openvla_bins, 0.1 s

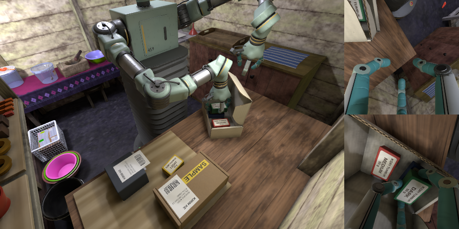R 237 -22 810, 18 71 68, -5 -68 73, 56, tips 0 -6 146, 45 23 146, -46 25 146. L 363 -230 798, 10 48 87, -57 -69 45, 57, tips 0 37 147, 31 -18 146, -32 -18 146. Base. Camera 1435, -6 -73 -68

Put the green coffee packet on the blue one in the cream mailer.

128 128 128 128 128 128 77 128 126 129 132 130 128 124 130 128 128 128 128 128 128 128 103 128 128 128 128 128 128 128 128 128 128 128 128
